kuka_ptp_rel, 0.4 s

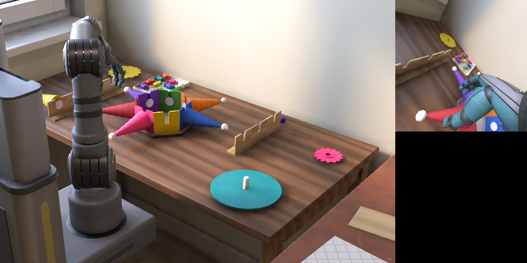R joints -45 2 5 101 -26 57 53, 373 287 116, -10 -3 -99, 99 10 -10, 62, tips 13 2 105, 18 77 105, 3 76 105. Torso joints 307. Base. Camera -733 -1004 844, 67 57 -46, 65 -76 1

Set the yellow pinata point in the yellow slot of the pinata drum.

PTP_REL {A1 -16.20, A2 13.01, A3 -0.61, A4 -14.59, A5 -8.33, A6 9.62, A7 18.33}
GRIP(62.1)
